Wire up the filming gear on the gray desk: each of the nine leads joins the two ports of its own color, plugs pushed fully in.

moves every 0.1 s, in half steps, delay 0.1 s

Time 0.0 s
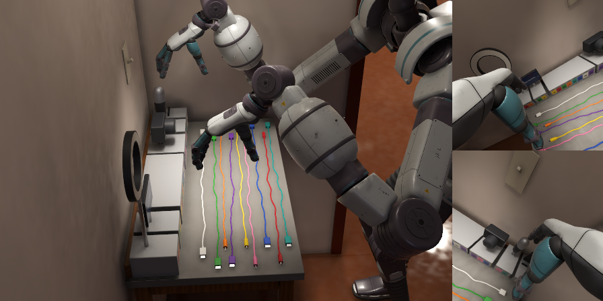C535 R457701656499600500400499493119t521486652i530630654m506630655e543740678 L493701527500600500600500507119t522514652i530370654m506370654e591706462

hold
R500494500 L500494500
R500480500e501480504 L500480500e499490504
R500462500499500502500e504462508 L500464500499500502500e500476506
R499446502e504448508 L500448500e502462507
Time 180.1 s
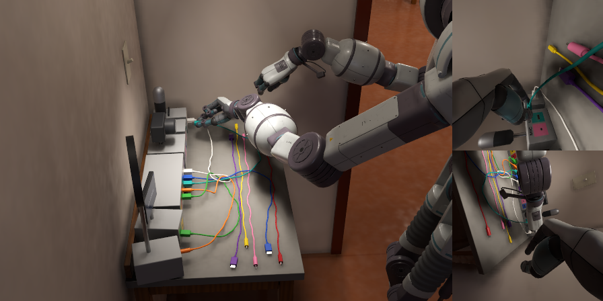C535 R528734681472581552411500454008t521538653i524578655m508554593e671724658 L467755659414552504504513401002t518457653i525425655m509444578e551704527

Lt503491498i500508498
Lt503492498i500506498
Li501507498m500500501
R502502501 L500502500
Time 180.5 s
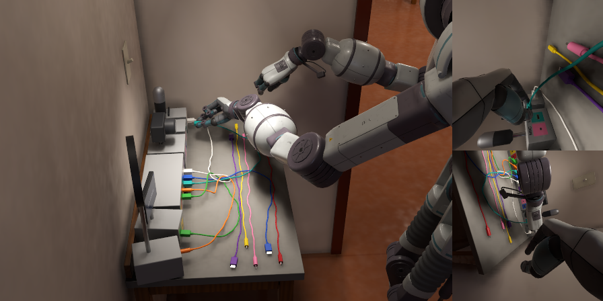C535 R528734681472581552411500454008t521538653i524578655m508554593e671724659 L467755659415552504503513401003t518457653i524424655m509444578e551704526

L500502500
hold
hold
hold
L497514491502502501500t502490497i501510497e494496492
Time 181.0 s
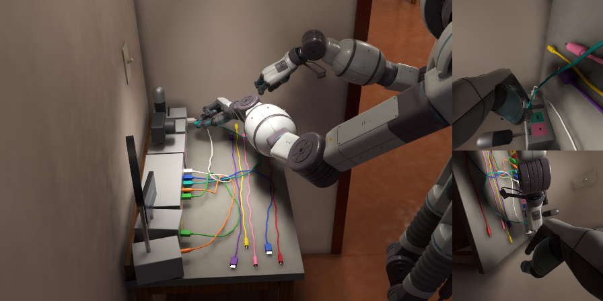C535 R528734681472581552411499454008t521538653i524578655m508554593e671724659 L467755659415552504503513401003t519457653i524424655m509444579e551704526

L493528483e487492488
L488532486t502488497i501511497e489490494
R500502500 L491526495t502489497m500500499e492492504
L491512501i502510497e492488506
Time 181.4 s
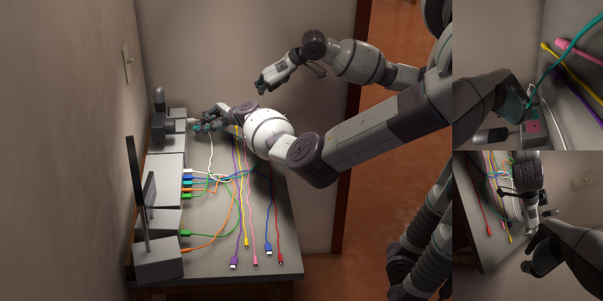C535 R528735680472581552411500454008t521538653i524578655m508554593e671724658 L466760657414552505503514401002t518457653i524424655m509444579e549703525

L491506501e490486505
L490502499e490484505
R500500500 L490502499e488484505
L490500499e488484505
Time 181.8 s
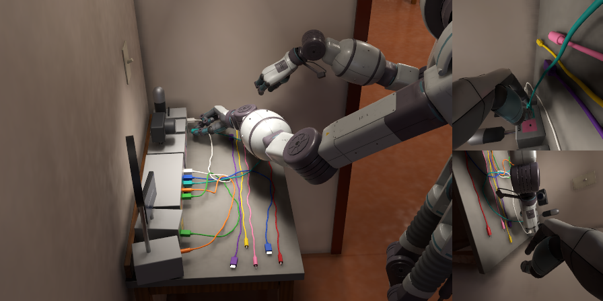C535 R528735681472581552411500454008t521538653i524578655m508554593e672724658 L464762657414552505503514401002t518457653i524424655m509444578e548701526

L494504500e491488503
L494500500
hold
L497500501
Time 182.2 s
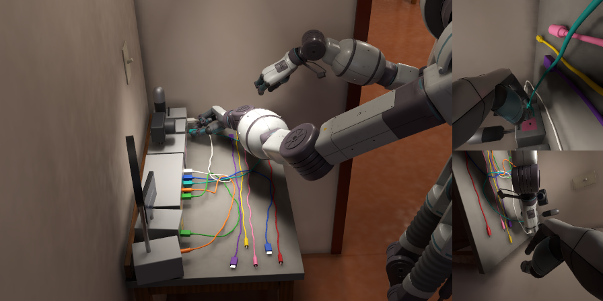C535 R528735681472581552411500454008t521538653i524578655m508554593e671724658 L462762657414552505502514401002t518457653i524424655m509444578e546698527

hold
L499500504
L498500506
L497500503
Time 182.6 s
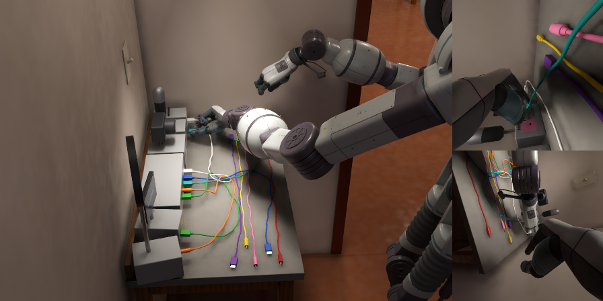C535 R528734681472581552411500454008t521538653i524578655m508554593e671724658 L462762657415552505502514401002t518457653i524424655m509444578e546698528

L498500499502500501500
L497500495
L495502494504500499500
L495500494
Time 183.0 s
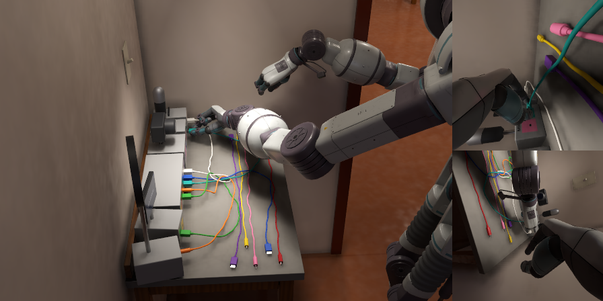C535 R528735681472581552411499454008t521538653i524578655m508554593e671724659 L462762657414551506502515401002t518457653i524424655m509444578e546698528

L495502496502500501500t503487496i501512497e495494496
L492502500504500501500t503485495i501514496e493490502
L491504501506500500500t503483494i502516495e496494505
Lt504482494i503518494
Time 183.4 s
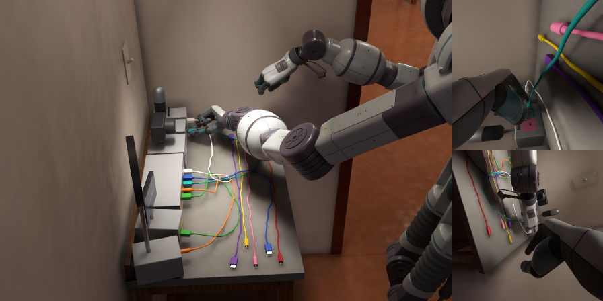C535 R528734681472580552411499454008t521538653i524578655m508554593e672724659 L461762657415551508502519402002t518457653i524425655m509444578e546698527

Lt504480493i503520493
Lt504479493
Li503520493
hold
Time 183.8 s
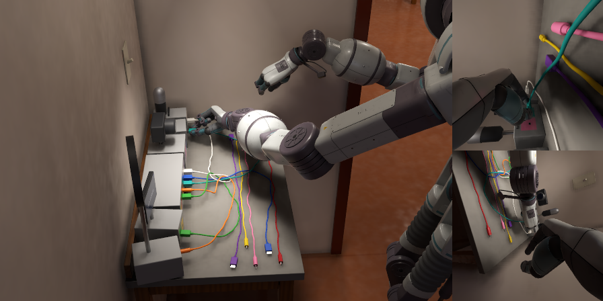C535 R529734681472580552411499454008t521538653i524578655m508554593e672724659 L461762658415551509502520402001t518456653i524425655m509444578e545698527

hold
hold
L487504500504498501500
L482504503508498500500t506471489i505529489e507504511
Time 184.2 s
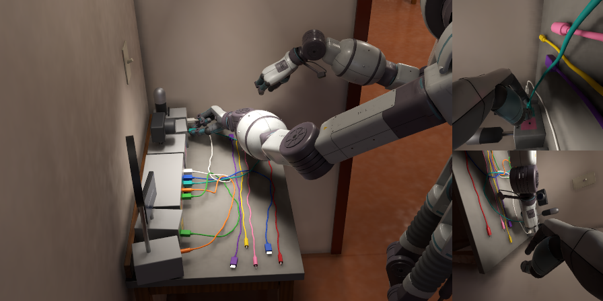C535 R529734681472580552411499454008t521538653i524578655m508554593e671724659 L461762658415551509502520402001t518456653i524425655m509444578e545698527

L481504500508498500500t506468487i505531487e501498509
L480504498506498502500t506467487e498494506
L480506496504500501500t507469487i504532485e498496506
hold
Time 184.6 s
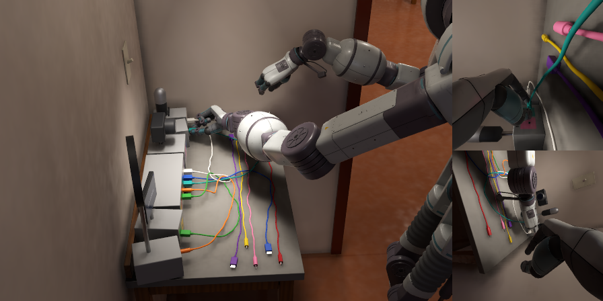C535 R529734681472580552411499454008t521538653i524578655m508554593e672724659 L461762658414550511502525403000t516456652i526426655m509444578e546698528

Lt510468488
hold
Lt512467487i504529487
L484504497498496499500t511469488i503527488
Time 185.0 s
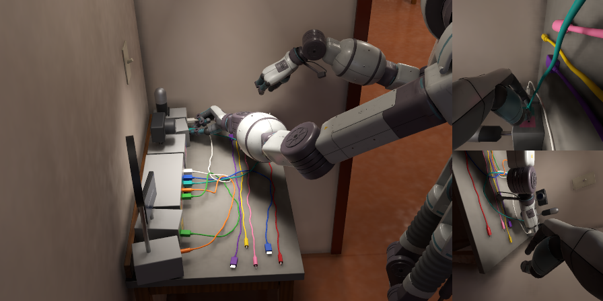C535 R529734681472580552411499454008t521538653i524578655m508554593e671724659 L461762659415550512502526403001t515457653i526428654m509444578e546698528

L491502503494486500500t511471489i503524490
L499500510487476500500t511473491i502522492
L500500515484472499500t511474491i502521492
L500498515482474497500t510475492i503520493
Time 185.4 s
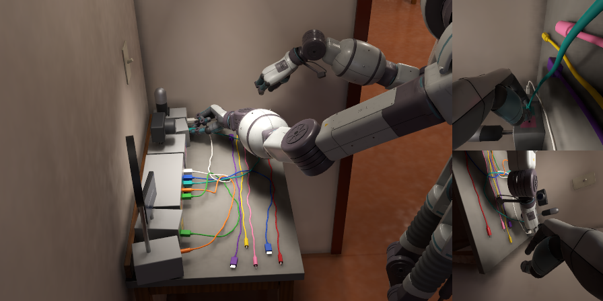C535 R528734681472580553411500454008t521538653i524578655m508554593e671724658 L461762659414551503510522403002t516458653i524427654m509444578e547697532

L500500508489482496500t508476492
Li504520493
Lt505480494i503518494
Lt505487496i502512496
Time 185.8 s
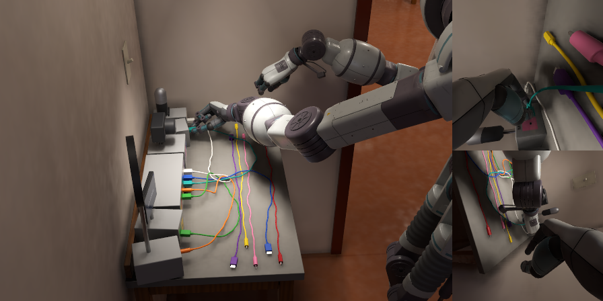C535 R528735681472581552411500454008t521538653i524578655m508554593e671724658 L461762661415552488522514404002t519457653i525426655m509444578e550695542

Lt504490497i500510497
L498500499t504486496i501514496
L494502498506500502500t504484495i502516495
L492502498511500504500t504481494i503519494
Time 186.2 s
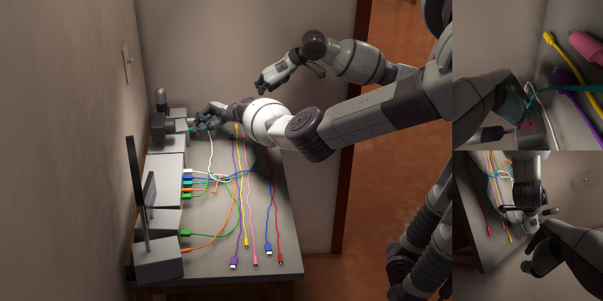C535 R528735681472581552411500454008t521538653i524578655m508554593e671724658 L461762661415552488522514404002t519458653i524425655m509444578e550695542

L489504494511498504500t504478493i504522492
L487504494510500503500t505474491i505525490
L485504493510500503500t505471489i505528488
L483504493508500502500t505468487i504531486
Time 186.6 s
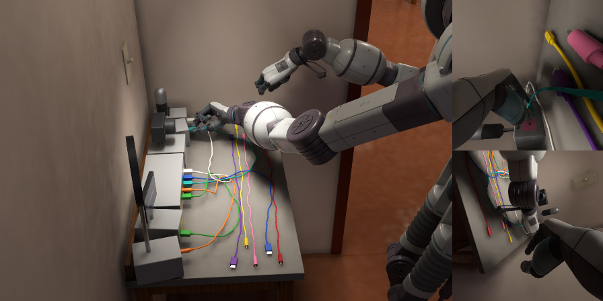C535 R529734681472580552411499454008t521538653i524578655m508554593e672724658 L461762661414551492522522405001t519457653i525426655m509444578e551696540

L487504496506500502500t506465485i503534484
hold
Lt508466486
hold
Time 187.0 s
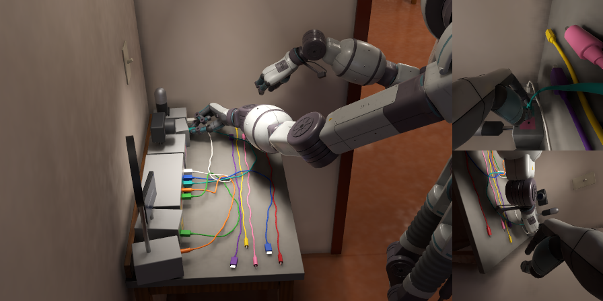C535 R529734681472580552411499454008t521538653i524578655m508554593e672724658 L460762660414550494521526406001t517456652i526426655m509444578e551698539

Lt509464484i505535483
L484504497502498501500t509462483i505536482
L480504496
L478504495502500501500i506537482
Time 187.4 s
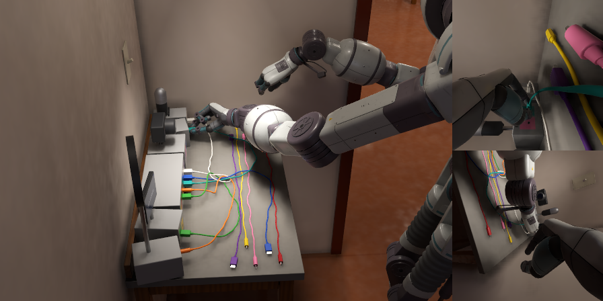C535 R529734681472580552411499454008t521538653i524578655m508554593e671724659 L460762660414550494522527406001t517456652i526426655m509444578e552698540

L478504495
L477506493
L475506492
hold
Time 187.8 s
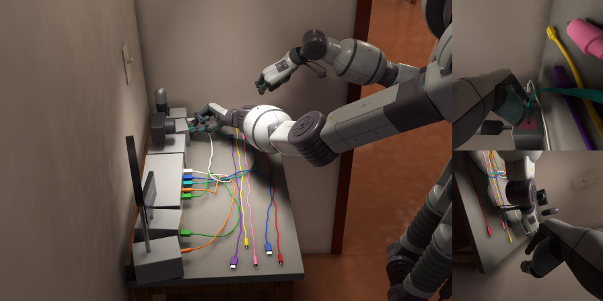C535 R529734681472580552411499454008t521538653i524578655m508554593e672724658 L459762660414550495521528406001t517456652i524426655m509444578e552697540

hold
L483506495t507471489i505529488
L489504496t502490497i501510497
L494502498t500501500i500500499
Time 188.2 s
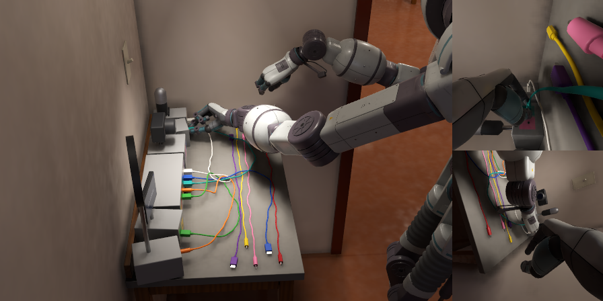C535 R529734681472580552411499454008t521538653i524578655m508554593e672724659 L459762660414550495522528406001t517456652i524426655m509444578e552697540

L498500499500502500500i500499500
hold
L500496500t501500500i500499500
L502492501t500502500i500498500e492494498
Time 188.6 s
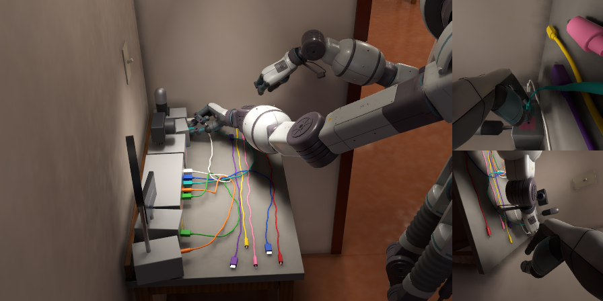C535 R528735681472581552411500454008t521538653i524578655m508554593e671724659 L459762660414550495521527406004t516459653i524424655m509444578e551698539

L504488501t500504499i500497499e490494493
L510484501t500504499
L515480500t501503500i500499500m500500502
L516462503t502501501m500501507
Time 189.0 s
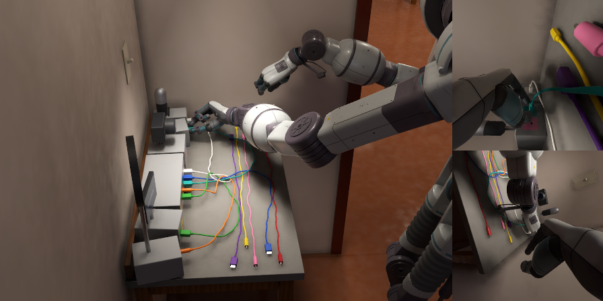C535 R528735681472581552411500454008t521538653i524578655m508554593e671724658 L460760660414550495521527406009t517462652i524421654m509444578e550697538

L513450504t503500501i499501500
L508464502t503499501m500500507
L502488501m500500503
Lt502500500m500500503
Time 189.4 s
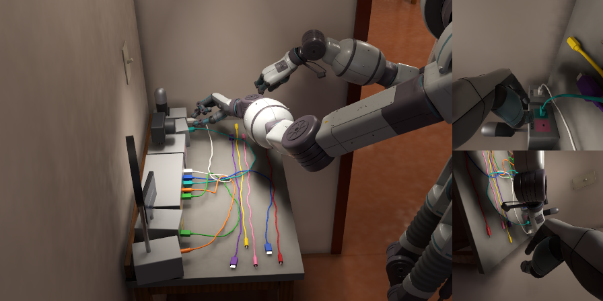C535 R528734681472580552411499454008t521538653i524578655m508554593e671724659 L463752661414550496521528406009t519463653i523421655m509445586e547696534

Lm499500503
hold
Lm500500503
L500498500
